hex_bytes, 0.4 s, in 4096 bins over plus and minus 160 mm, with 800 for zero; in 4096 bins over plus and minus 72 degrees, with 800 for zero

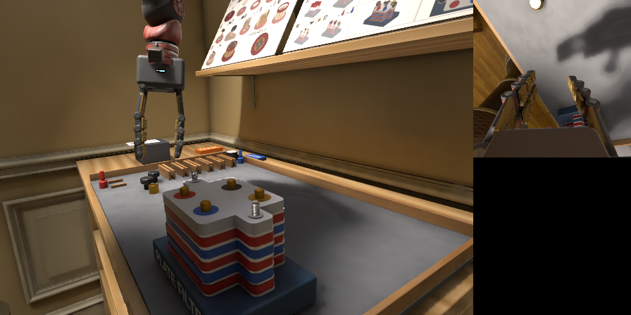R -162 106 578, -8 98 -18, 98 11 15, 56. Camera 252, -1 23 97, 100 4 0

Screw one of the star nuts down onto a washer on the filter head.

C8B69292279E8676E492F
